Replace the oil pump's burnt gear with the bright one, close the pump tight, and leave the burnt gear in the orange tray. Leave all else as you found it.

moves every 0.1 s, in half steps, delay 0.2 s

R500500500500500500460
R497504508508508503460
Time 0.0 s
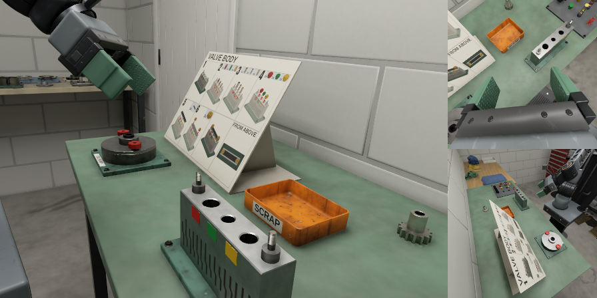C519 R470520364572568487492490401094e388460305

R492508519521518504460
R488514536533532508500
R482520548547546512500
R479526558553558514500
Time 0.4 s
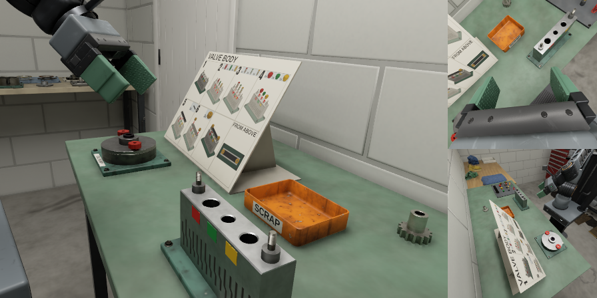C519 R468521368568572488479503402094e391458307

R476528561555566515500
R478528562554570517500
R478526562552572515460
R475526563549574516460
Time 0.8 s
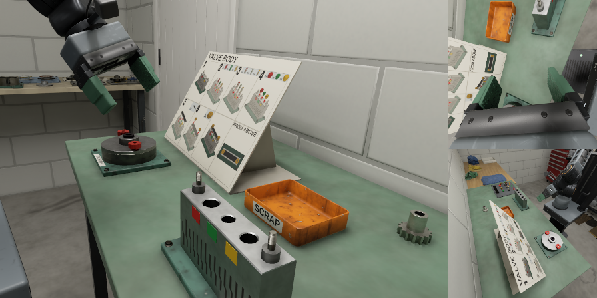C519 R463527381554583489436533431076e398455317

R475526563546574518466
R477526564540576519500
R475526563537580520500
R475526563533582519500
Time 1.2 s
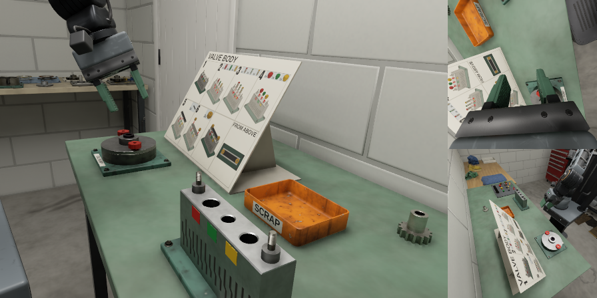C519 R458532394537592493408536489040e404454329

R476526561530582520500
R476526561524582521500
R475524563522584522500
R476524561517582521500
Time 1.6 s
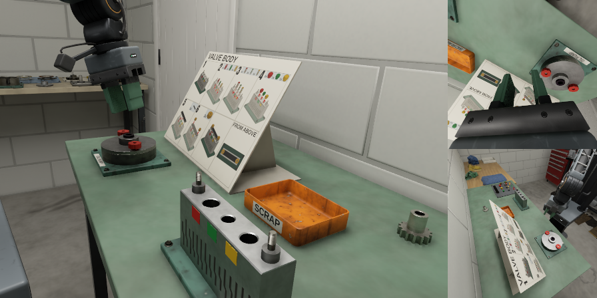C519 R453538408519598496416518551033e410455340

R478526555513576520500
R484528542508560517500
R490526527504538512500
R494518513503518507500
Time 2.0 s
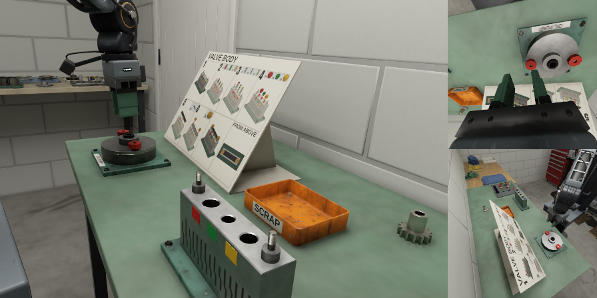C519 R448544420503600499455502589033e414458351

R498508503502506501500
R500502500
hold
hold
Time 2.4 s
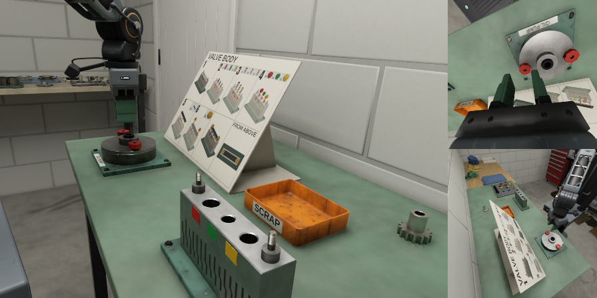C519 R447546422500600500462500593033e415459353

R500502500
R503518502
R505536503502502501500
R507546504
R507546504
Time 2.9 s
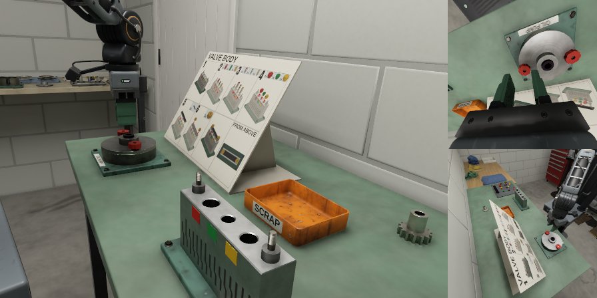C519 R448550422500600500463500593033e416460355

R506542506
R505538503
R502528501500502500500
R500520500500502500485
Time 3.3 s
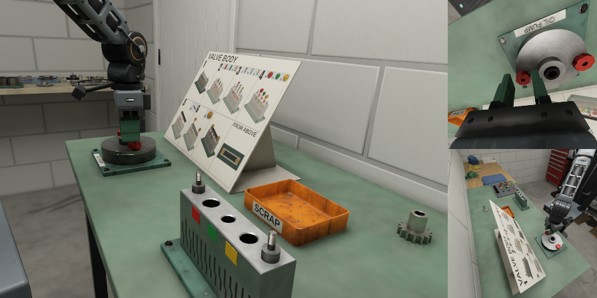C519 R449559423500600500463500593033e419462360

R500512500
R500508500
R500504500
R500502500
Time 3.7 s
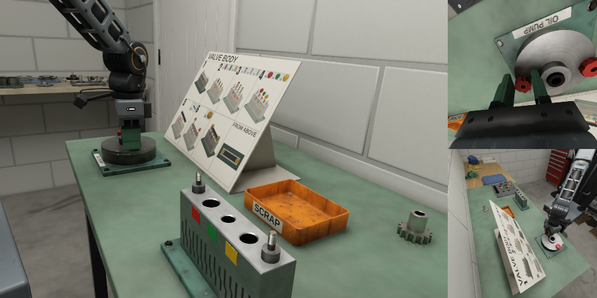C519 R449562423500600500464500593032e420463361

hold
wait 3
R501500498500452500500
R503500495500404500500
R506500494500382500500
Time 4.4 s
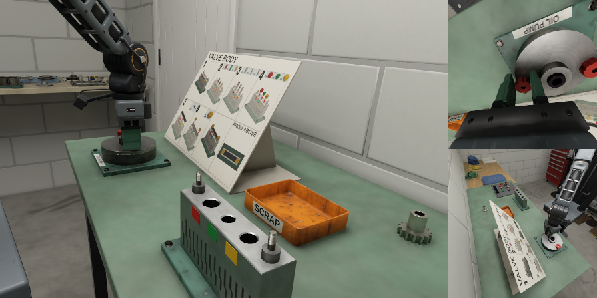C519 R449562423500600500461500592028e420463361

R507500497499380502500
R508500498499380502500
R507500500500380500500
R508500503500380500500
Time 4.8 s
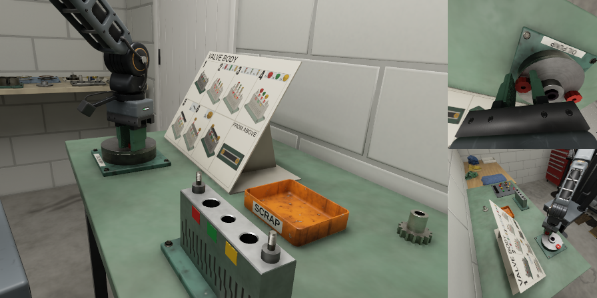C519 R451562422500600500405500530028e420463361

R507500504500378500500
R506500506499378502500
R504500508499378502500
R503502507499380502500
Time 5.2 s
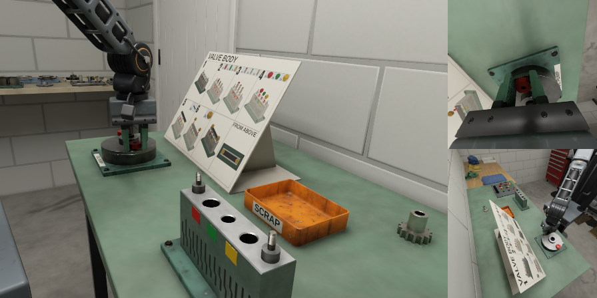C519 R452562422500600500417500444028e421463361

R502502508499380502500
R499502509499380502500
R497502508499378502500
R494502508499380502500
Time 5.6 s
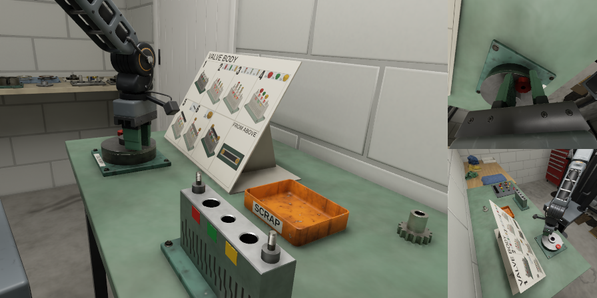C519 R453562424500600500492500400028e421464362

R494502506500390500510
R495502504500430500506
R497502501500472500500
hold
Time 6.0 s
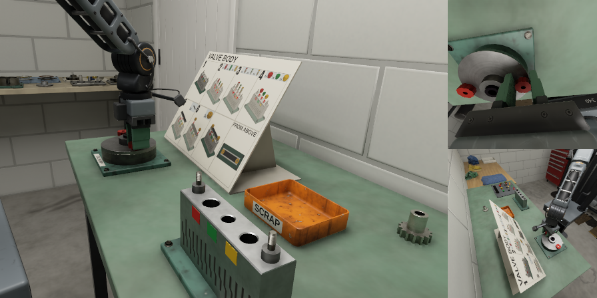C519 R453562425500600501567500426028e421464363

hold
hold
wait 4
R501500498500528500500
R502500497500560500500
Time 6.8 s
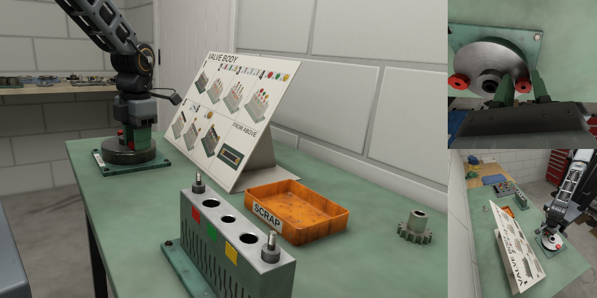C519 R453562425500600501571500430034e421464363

R504500493500590500500
R503500492500610500500
R501500491500618500500
R498500492500620500500
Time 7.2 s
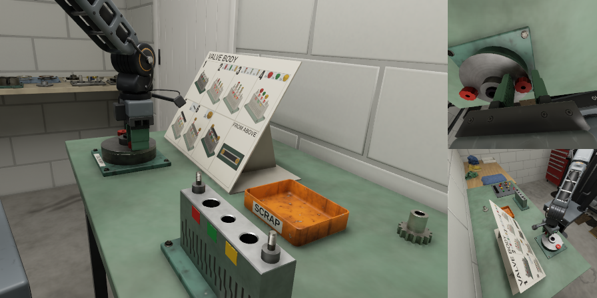C519 R453562424500600501528501404034e421464362

R497498493500622500500
R497498493500622500500
R494500494500620500500
R493500496500620500500
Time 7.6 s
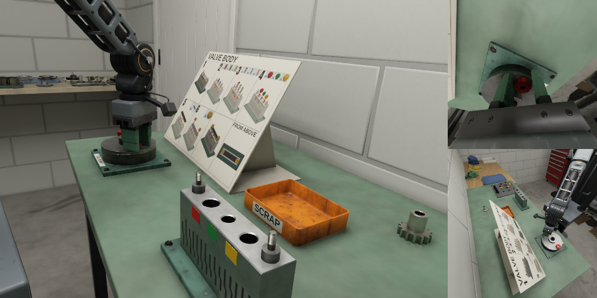C519 R453562423500600501443500418034e421463361

R492500497500620500500
R491500499500620500500
R493500500500620500500
R493500503500622500500
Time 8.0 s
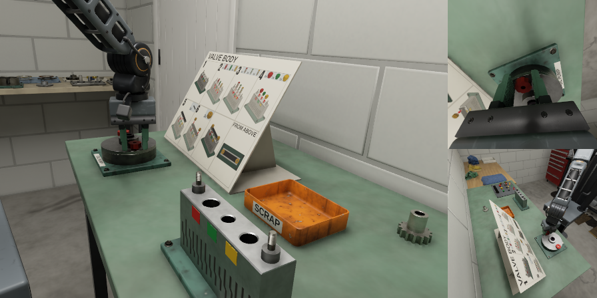C519 R451562422500600500400500493034e420463361

R492500504500622500500
R494500506500618500500
R497500505500600500500
R498500503500576500489
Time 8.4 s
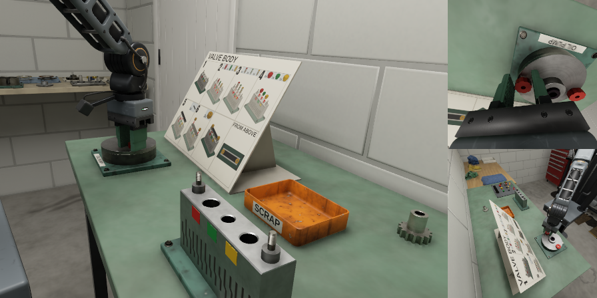C519 R450562422500600500432500573034e420463361

R499500502500544500500
R499500502500518500500
hold
R501500498500494500500
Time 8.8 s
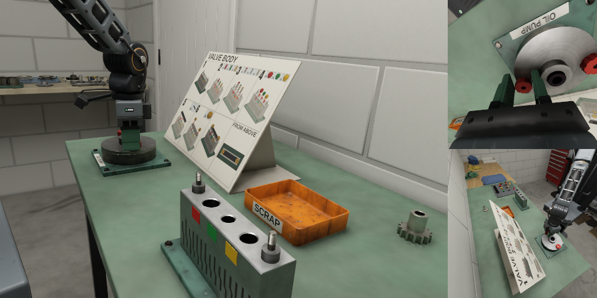C519 R449562423500600500473500596030e420463361

R501500498500470500500
R502500497500442500493
R503500495500412500500
R506500494500390500500
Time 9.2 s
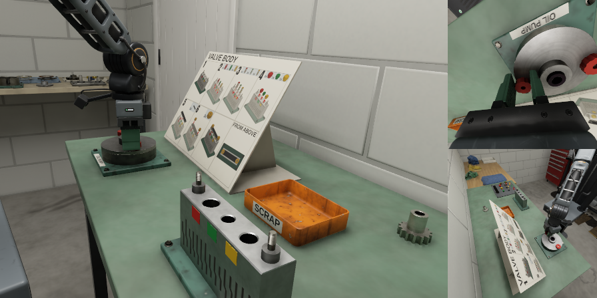C519 R449562423500600500460500592028e420463361

R508500496500382500504
R508500496499380502500
R508500498499380502500
R509500501500380500500
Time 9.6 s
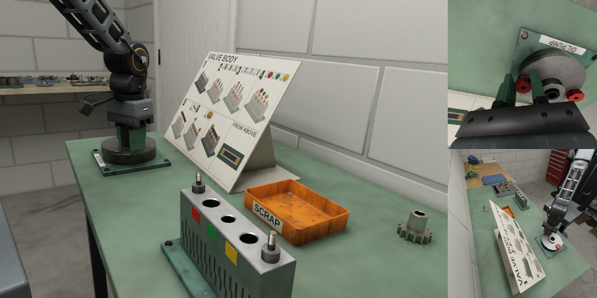C519 R451562422500600500406500535028e420463361

R508500503500378500500
R507500504500378500500
R506500506500380500500
R504500508499380502500
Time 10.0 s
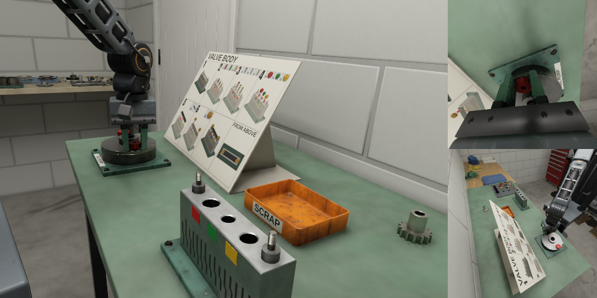C519 R452562422500600500414500448028e421463361

R503500507499378502500
R500500507500378500500
R500500507500380500500
R497500508500382500500
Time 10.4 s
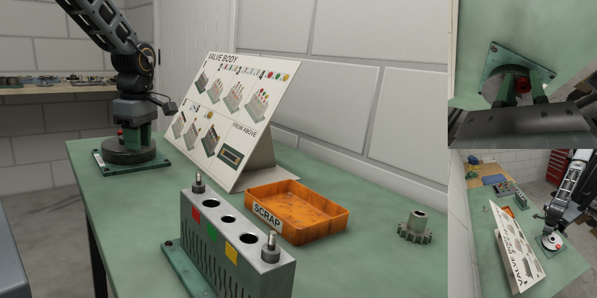C519 R453562424500600500487500401028e421464362

R497500505500400500500
R496500502500424500510
R497500501500456500505
R498500499499482502500
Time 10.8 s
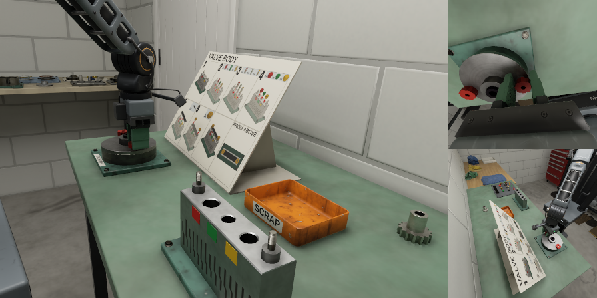C519 R453562425500600500561500421028e421464363

hold
R499500497500504500500
R501498498501530498500
R502500497500558500500
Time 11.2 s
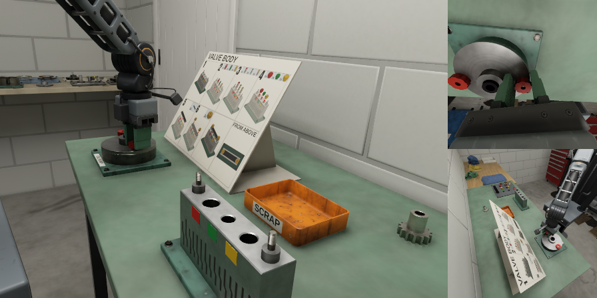C519 R453562425499600500571500430033e421464363

R503500495500588500500
R503500492500610500500
R500500493500618500500
R500500493500620500500
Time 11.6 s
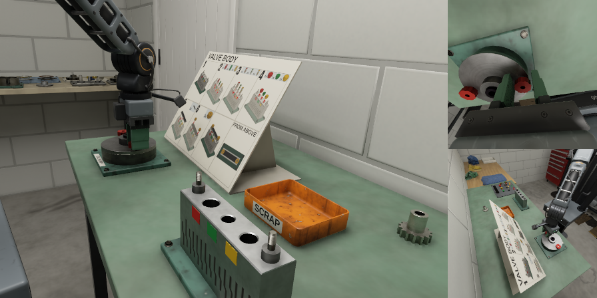C519 R453562424500600500529500404033e421464362

R498500492500622500500
R496500492500622500500
R494500494498620499500
R493500496498620499500
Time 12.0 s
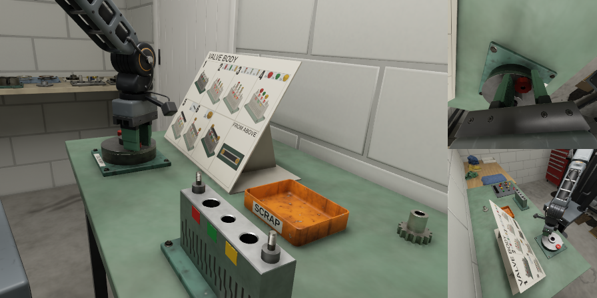C519 R453562422499600500443500418033e421463361

R492498497501620498500
R491498499501620498500
R492500502500622500500
R493502503500622500500
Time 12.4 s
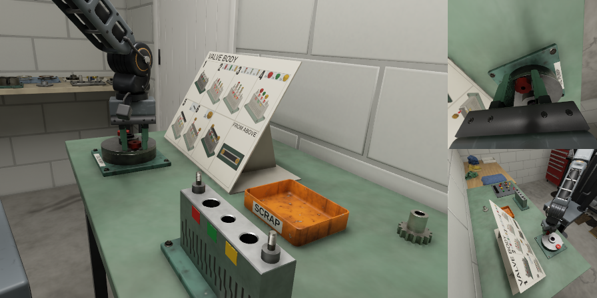C519 R451562422500600500400500493033e420463360

R495500504500620500500
R494500506500616500500
R496500507500600500500
R498500503500578500489
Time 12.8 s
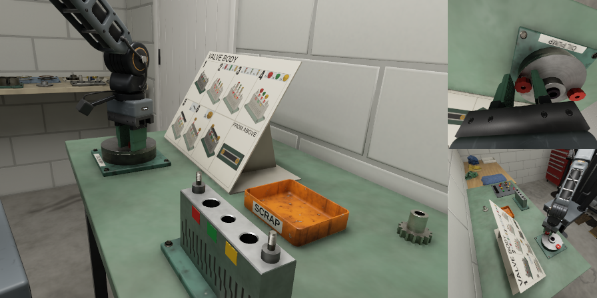C519 R450562422500600500432500573033e420463361

R499500502500544500500
R500500500500518500500
hold
hold
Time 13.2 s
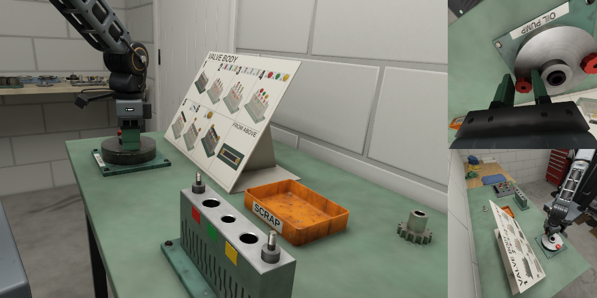C519 R449562423500600500473500596033e420463361

hold
hold
R500500500500500500493
R500500500500500500504
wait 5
R501500498500470500500
R502500497500438500500
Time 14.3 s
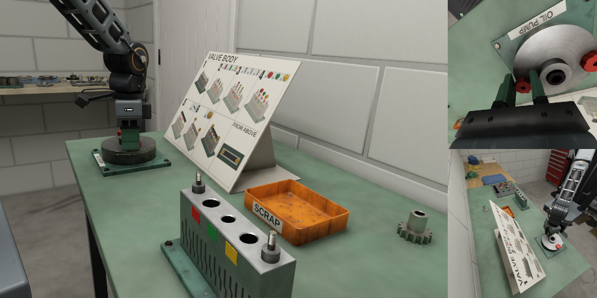C519 R449562423500600500474500597028e420463362

R503498495500410500500
R506498494502392501500
R506498494502382501500
R508500496500380500500
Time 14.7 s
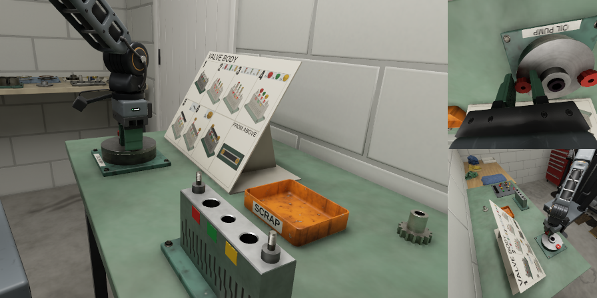C519 R450562422500600500430500572028e420463361

R508500498500378500500
R507500500497378501500
R508500503498380499500
R508500503500380500500
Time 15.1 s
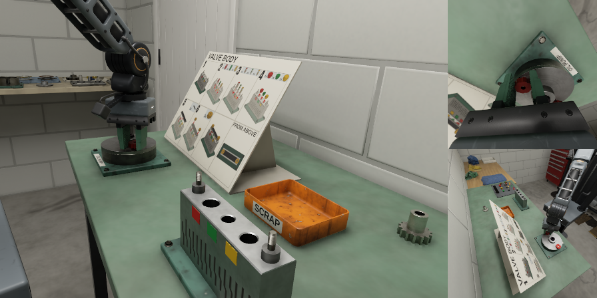C519 R451562422500600501400500491028e420463361

R507500504499378502500
R506500506499378502500
R503500507500380500500
R500500507500380500500
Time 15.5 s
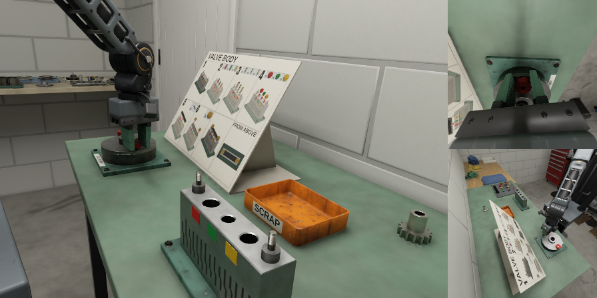C519 R453562423500600500445500416028e421464362

R500500507500378500500
R497500508499382502500
R497500505499400502500
R498500503500424500510
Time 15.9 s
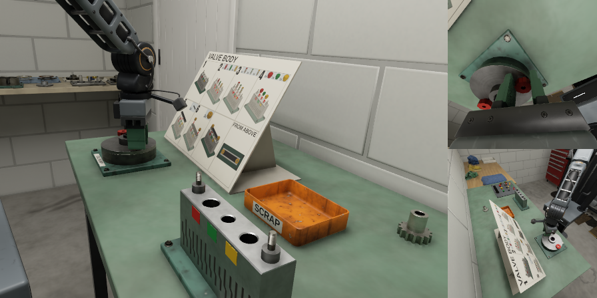C519 R453562424500600500531500405028e421464363

R497500501500456500506
R498500499500482500500
hold
R500498500500504500500
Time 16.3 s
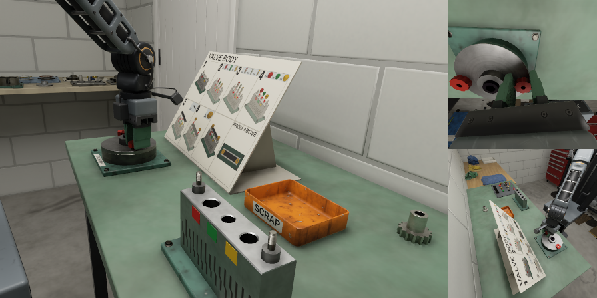C519 R453562425500600500571500429031e421464363

R503498499500530500500
R504500498500558500500
R503500495500588500500
R502500494500610500500
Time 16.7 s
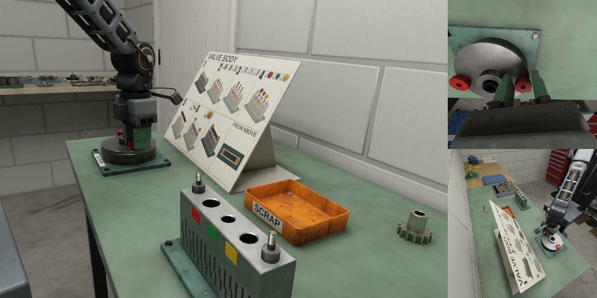C519 R453562425500600500560500420034e421464363

R501500491501618498500
R499500490501620498500
R498500492500622500500
R496500495500622500500
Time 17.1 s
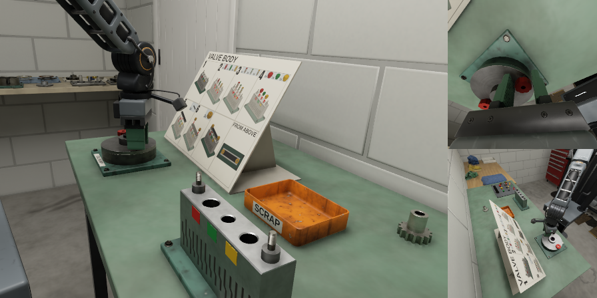C519 R453562423500600500485500401034e421464362

R493500496500620500500
R492498494500620500500
R493500496500620500500
R493500500500620500500
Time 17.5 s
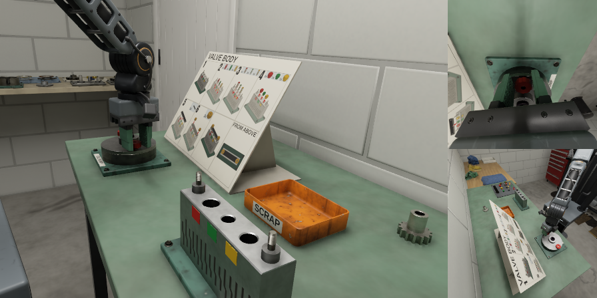C519 R452562422500600500413500450034e421463361

R492500502500622500500
R492500502500622500500
R493500503500620500500
R494500506500616500500
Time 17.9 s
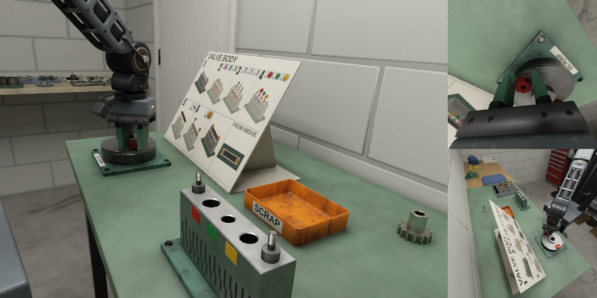C519 R451562422500600500407499537034e420463361

R497500505500600500500
R498500503500576500489
R499500502500544500500
R499500502500518500500
